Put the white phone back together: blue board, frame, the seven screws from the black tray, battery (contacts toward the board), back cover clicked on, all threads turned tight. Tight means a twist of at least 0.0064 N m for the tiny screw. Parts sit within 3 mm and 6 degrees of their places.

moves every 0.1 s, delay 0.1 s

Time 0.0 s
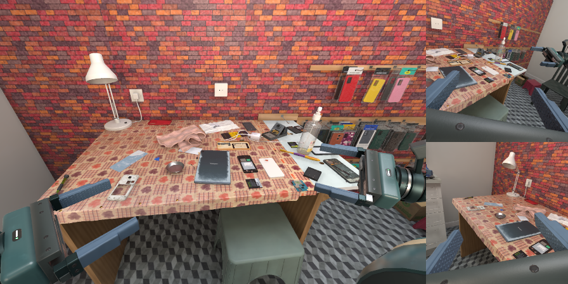C530 R564564335414507550546466582110e600606249 L463559304571507570570501429110e413615221 E479530

hold
B501500503
B504499511
B508498523
B511497535
B515497546
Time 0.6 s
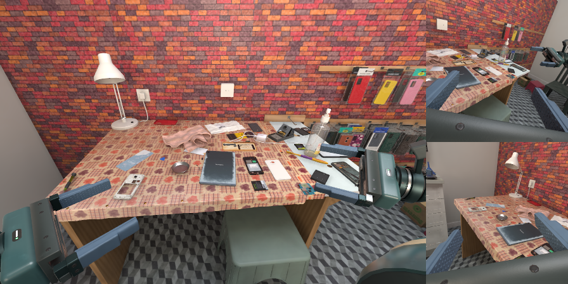C530 R564564335414506550546466582110e600606248 L463559304571507570570501429110e413615222 E479530

B518496556
B521496564
B523496571
B525495576
B527495579
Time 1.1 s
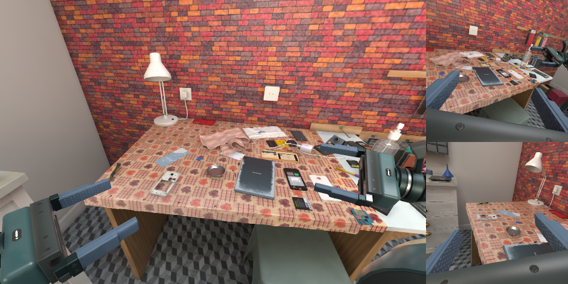C530 R564564335414507550545466582110e600606250 L463559304571507570570501429110e413615221 E479530

B527495581
B527495582
B526495580
B525496575
B523496569
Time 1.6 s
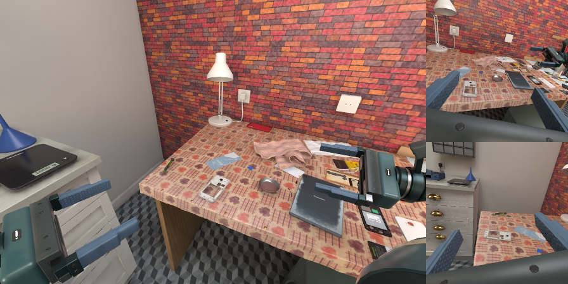C530 R564564335414507550545466583110e600606249 L463559304571507570570501429110e413615221 E479530

B520496562
B517496554
B515497545
B512498534
B507498523
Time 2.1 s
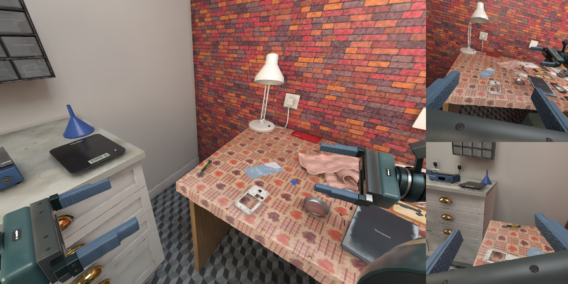C530 R564564335414507550545466583110e601606248 L463559304571507570570501429110e413615221 E479530

B503499511
hold
hold
hold
hold
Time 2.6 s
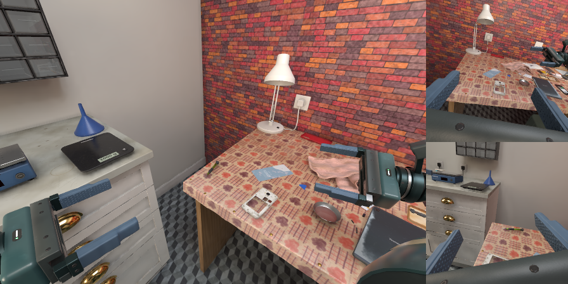C530 R565564335414507550545466582110e600606250 L463559304571507570570501429110e413615221 E479530

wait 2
R500504500e500504500 L500504500e500504500
R500512500e500512500 L500512500e500512500
R500519500e500519500 L500519500e500519500
R500522500e500522500 L500522500e500522500
R500519500e501520501 L500519500e499520501
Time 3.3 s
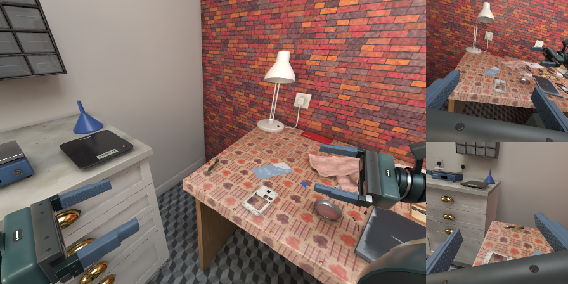C530 R564564335414507550546466582110e600607249 L463560304571507570570501429110e413616221 E479530

R500512500e501513501 L500512500e499513502
hold
hold
hold
hold
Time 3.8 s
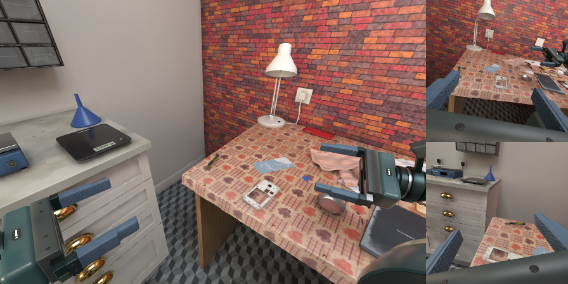C530 R564564335414506550545466582110e600606250 L463559304571507570570501429110e413615221 E479530

R493504506510502490500
R486507513521503481500
R482507516526503476500
R483508516525502475500
R483508515524501474500
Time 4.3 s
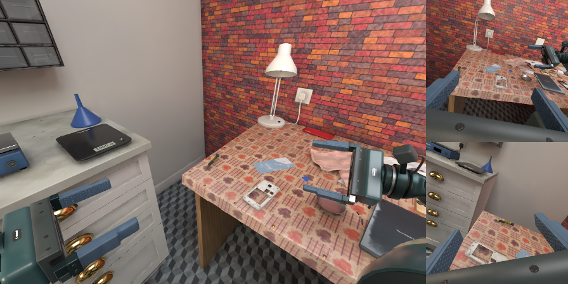C530 R559566340419514556535434567110e599607253 L463559304571507570570501429110e413615221 E479530

R484508515523501474500
R483508516523500474500
R483508516523499473500
R484508515522498472500
R484508514520497472500
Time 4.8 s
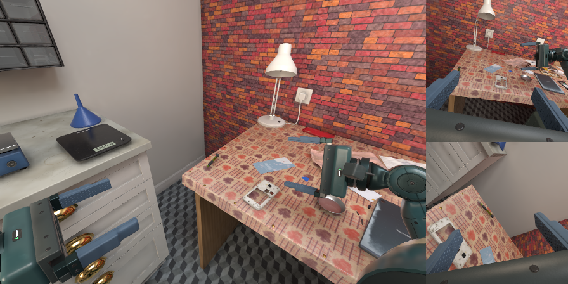C530 R550570349429526565494405532110e601605258 L463559304571507570570501429110e413615221 E479530

R484508515519497472500
R484507515519496471500
R484507515518495470500
R484508515517494470500
R484508515517494470500
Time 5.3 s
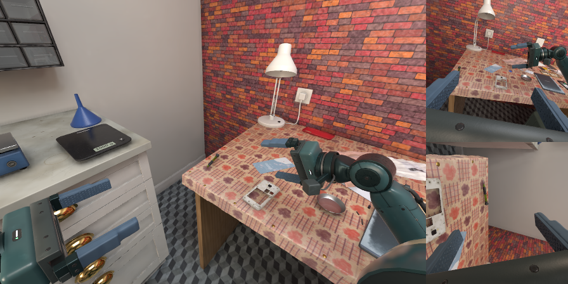C530 R541574357441538571444417498110e608597269 L463559304571507570570501429110e413615221 E479530

R484508515516493470500
R484508514514492469500
R485508514513492469500
R485508515512491469500
R485509515512490469460
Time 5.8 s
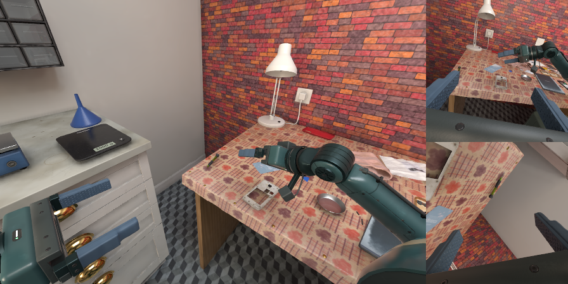C530 R534578364454547575413458473110e612586282 L463559304571507570570501429110e413615221 E479530

R485509514511490468460
R485510513509489468460
R485511513507488468460
R485512513507488468460
R485511513506487468460
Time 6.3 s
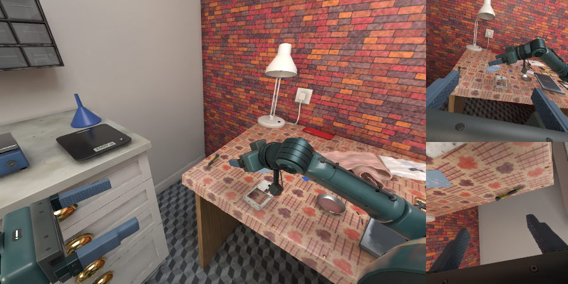C530 R526583372469556577413517453082e606579299 L463559304571507570570501429110e413615221 E479530

R485511513505487468460
R485511513504486468460
R485511513503486468465
R485511513501486468500
R485511513500485468500
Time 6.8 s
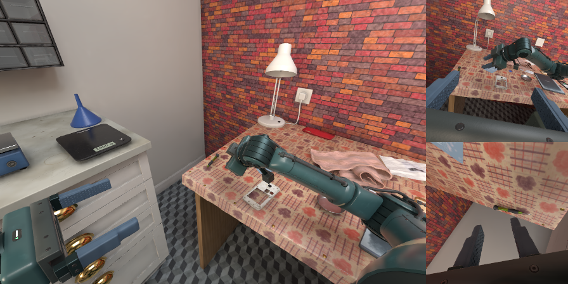C530 R517589379488563577456566439033e589578314 L463559304571507570570501429110e413615221 E479530

R485511513499485468500
R485511513499484469500
R485511513497484469500
R486510513496484469500
R485510512495484469500
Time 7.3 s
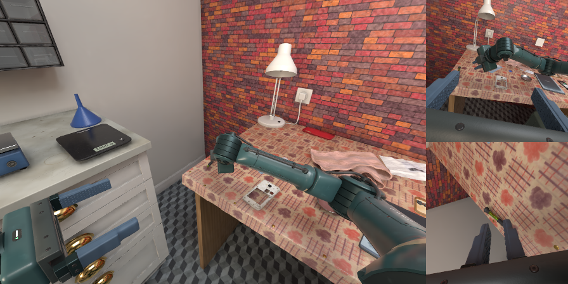C530 R509595386505568573516572432020e575574323 L463559304571507570570501429110e413615221 E479530

R486511512493483470500
R485511513492483470500
R486510513491483470500
R485510512490483471500
R485509512490483472500
